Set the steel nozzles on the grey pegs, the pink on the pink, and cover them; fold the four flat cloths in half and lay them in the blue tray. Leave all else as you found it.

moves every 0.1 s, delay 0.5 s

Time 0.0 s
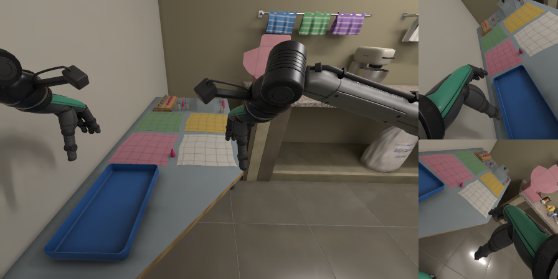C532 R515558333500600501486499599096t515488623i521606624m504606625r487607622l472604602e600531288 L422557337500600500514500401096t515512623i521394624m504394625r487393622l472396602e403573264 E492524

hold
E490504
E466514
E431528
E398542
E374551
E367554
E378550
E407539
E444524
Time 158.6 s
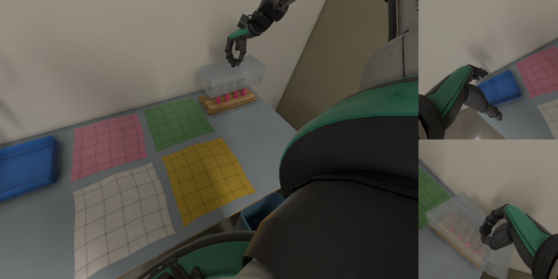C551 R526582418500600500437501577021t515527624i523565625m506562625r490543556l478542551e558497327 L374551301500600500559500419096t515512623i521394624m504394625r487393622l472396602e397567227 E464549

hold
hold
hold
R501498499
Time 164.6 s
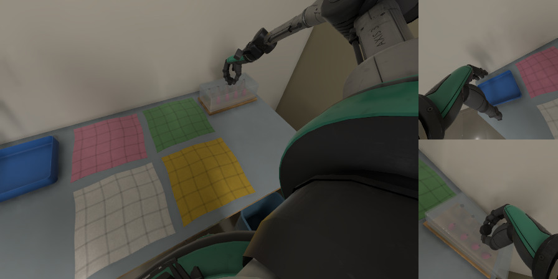C551 R527605421497600501437498578022t515527624i524566625m505563625r490543556l478542551e560514333 L374552301500600500559500419096t515512623i521394624m504394625r487393622l472396602e397567227 E464549

Rt500488500i499514499m501518499r500499503
Rt500488500r500498506l501498506
Ri500507500m501508500r500499504
Rm500501500l500500503
Rr500500502l500500502
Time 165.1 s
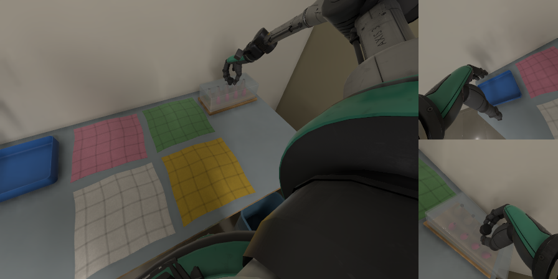C551 R527605421497600501437498578027t515525624i524568626m505565626r490543556l478542551e560513333 L374552301500600500559500419096t515512623i521394624m504394625r487393622l472396602e397567227 E464549

R500498500t500503500i500499500m500500501r500500504l500500502
R500494500t501511500i500496500m500497500r500500502
R500490500t500503500i500498500m500498500r500500502
R500486500t500506500i500496500m500496499
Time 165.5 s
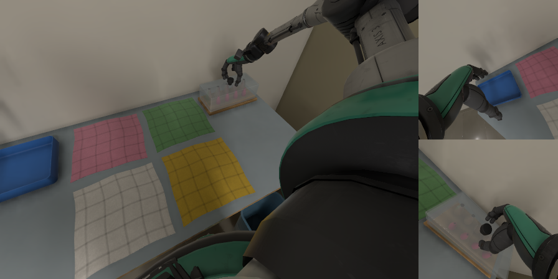C551 R527605420497600501437498578056t515512624i524583625m506583625r490541562l479539557e560513333 L374552301500600500559500419096t515512623i521394624m504394625r487393622l472396602e397567227 E464549

R500483499t500496500i500499500m500499500
R500480497
R499478492500500499500
R497475485499500498500
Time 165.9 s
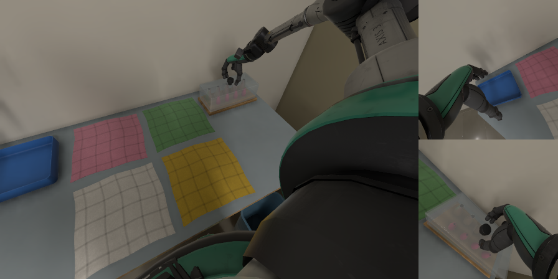C551 R527603421497600501437498578048t515517624i524580625m506581625r490541565l478539559e560513333 L374552301500600500559500419096t515512623i521394624m504394625r487393622l472396602e397567227 E464549

R497473480
R497472478499500498500
R497476480
R497481484
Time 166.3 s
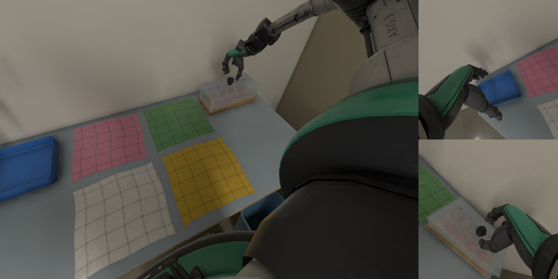C551 R527597420497600501437498578049t515515624i524579625m506579625r490540566l478539559e561508332 L374552301500600500559500419096t515512623i521394624m504394625r487393622l472396602e397567227 E464549

R499489489499499499500
R500495495
hold
hold
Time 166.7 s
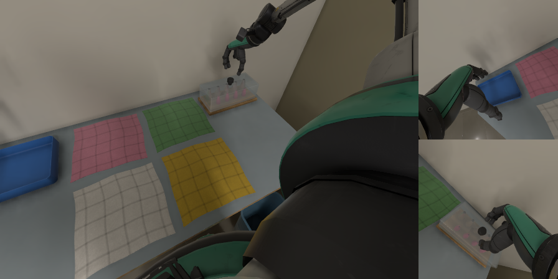C551 R525585411500600500437499578050t515514624i524579625m506579625r490540566l478539559e562494325 L374552301500600500559500419096t515512623i521394624m504394625r487393622l472396602e397567227 E464549

hold
hold
B496501498
B485505490
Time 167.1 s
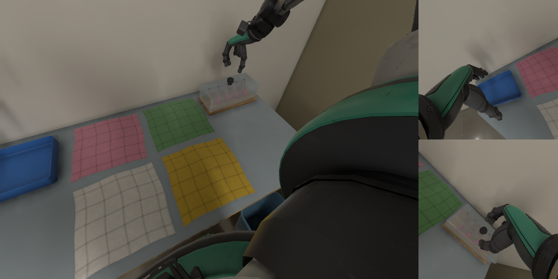C551 R525582408500600500436501577050t515514624i524579625m506579625r490540566l478539559e562490322 L374552301500600500559500419096t515512623i521394624m504394625r487393622l472396602e397567227 E464549

B470511480
B457516471
B448519466
B446519464
B450518466
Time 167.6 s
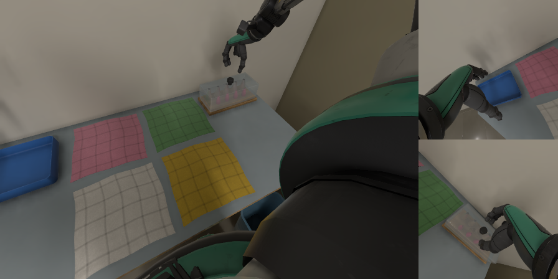C551 R525582408501600499436501577050t515514624i524579625m506579625r490540566l478539559e562490322 L374552301500600500559500419096t515512623i521394624m504394625r487393622l472396602e397567227 E464549

B460514473
B475509483
R497502504
hold
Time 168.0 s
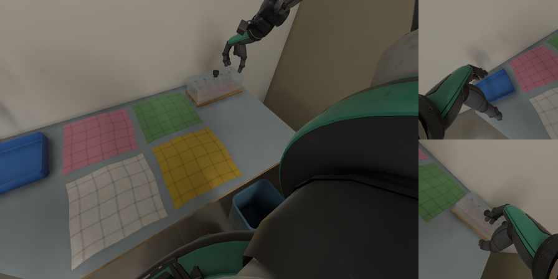C551 R525582408500600499436501577050t515514624i524579625m506579625r490540566l478539559e563490319 L374551301500600500559500419096t515512623i521394624m504394625r487393622l472396602e397567226 E464549

hold
hold
hold
hold
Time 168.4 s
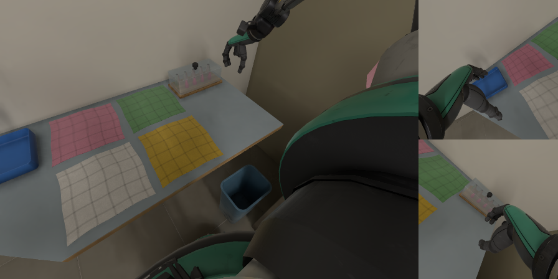C551 R525582409500600500436500577050t515514624i524579625m506579625r490540566l478539559e561491324 L374551301500600500559500419096t515512623i521394624m504394625r487393622l472396602e396567229 E464549

hold
hold
hold
hold
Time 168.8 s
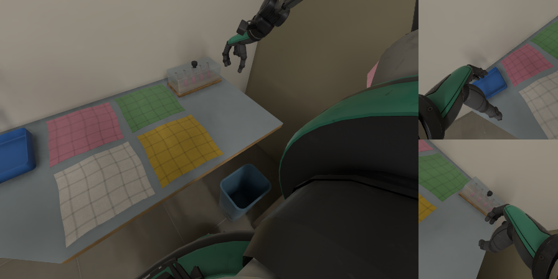C551 R525582408501600499436501577050t515514624i524579625m506579625r490540566l478539559e562490322 L374552301500600499559500419096t515512623i521394624m504394625r487393622l472396602e397567227 E464549

Li501500500m501500500r500516501l500505502
Li502500500r500543492l502529507
Li502500500m502500500r502561465l506557491
Lr503546448l507557463
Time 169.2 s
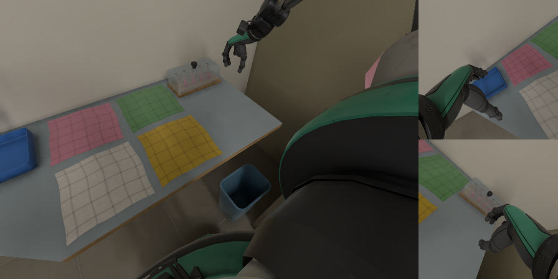C551 R525582408501600500436501577050t515514624i524579625m506579625r490540566l478539559e562490323 L374551301500600500559500419096t515512623i521394624m504394625r487393622l472396602e397567227 E464549

Ll504531455
Ll500507469
Ll500500490
Lr500500496l501499495 E501500
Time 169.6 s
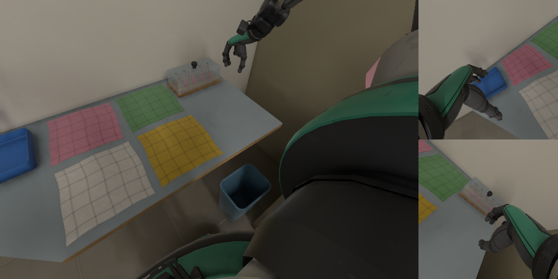C551 R525582408500600500436501577050t515514624i524579625m506579625r490540566l478539559e562490323 L374551301500600500559500419096t515512623i523395624m505394625r487427618l473416608e397567227 E464549

E515499
Lr500500498l500500498 E542496
Lr500500499 E574492
E594490
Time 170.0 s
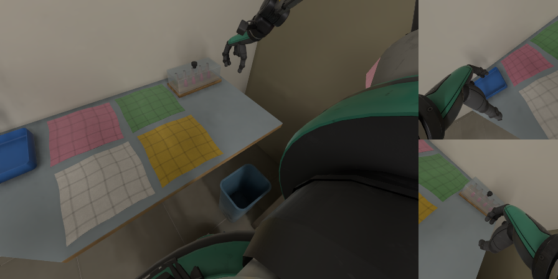C551 R525582408501600499436501577050t515514624i524579625m506579625r490540566l478539559e562490322 L374552301500600500559500419096t515512623i523394624m506394625r490460570l478462564e397567227 E464549

E594490
Ll500499500 E570493
hold
hold
